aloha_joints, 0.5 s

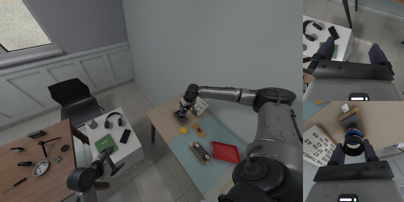R joints 21 85 -42 105 79 -71 -137, 380 -531 154, 0 0 -100, 40 92 0, 52. L joints 11 2 -19 116 43 -97 122, 427 17 163, 13 -68 -72, -98 0 -18, 94. Torso joints 555. Base. Camera 217 -51 770, 48 -42 -77, -66 -75 0
[0.199, 0.040, -0.334, 2.026, 0.748, -1.688, 2.134, 1.00, 0.362, 1.478, -0.736, 1.832, 1.383, -1.232, -2.385, 0.55, 0.555, 0.000, 0.000, 0.000]

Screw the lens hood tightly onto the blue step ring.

[0.199, 0.040, -0.334, 2.026, 0.748, -1.688, 2.134, 1.00, 0.352, 1.453, -0.750, 1.809, 1.361, -1.212, -2.626, 0.53, 0.555, 0.000, 0.000, 0.000]
